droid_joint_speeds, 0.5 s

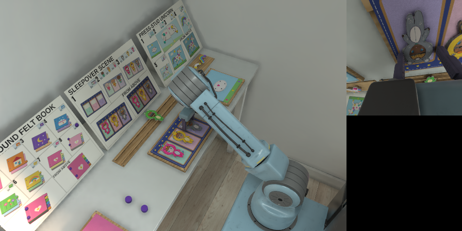R joints -2 54 -47 105 39 55 93, 501 -251 788, -1 1 -100, 2 100 0, 61. Torso joints 455. Camera 112 568 1751, 35 -60 -72, -87 -50 -1

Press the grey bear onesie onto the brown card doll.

[-0.03, -0.04, -0.02, 0.04, -0.03, 0.01, 0.01, 0.15, 0.000]
